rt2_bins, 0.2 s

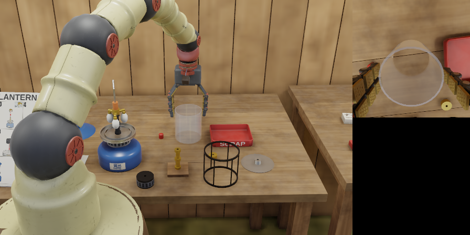R 755 -251 107, 1 0 -100, -4 -100 0, 103. Base. Camera -600 -268 825, 88 4 -48, 4 -100 -1

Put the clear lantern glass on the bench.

0 128 128 128 128 128 128 25 128 128 128
